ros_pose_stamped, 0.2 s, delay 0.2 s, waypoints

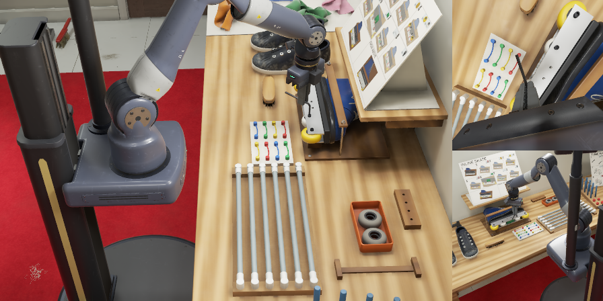R 513 200 127, -3 4 -100, 71 70 1, 4. Base. Camera 326 -1271 1144, -2 78 -63, 100 0 -4
pose: {position: {x: 0.5128, y: 0.1996, z: 0.1267}, orientation: {x: -0.386, y: -0.922, z: -0.014, w: 0.023}}
gripper: {position: 0.0037}
base: {forward: 0.0000, left: 0.0000, turn_left: 0.000}

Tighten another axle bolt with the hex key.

pose: {position: {x: 0.5119, y: 0.1987, z: 0.1246}, orientation: {x: -0.360, y: -0.932, z: -0.013, w: 0.024}}
gripper: {position: 0.0000}
base: {forward: 0.0000, left: -0.0001, turn_left: 0.000}
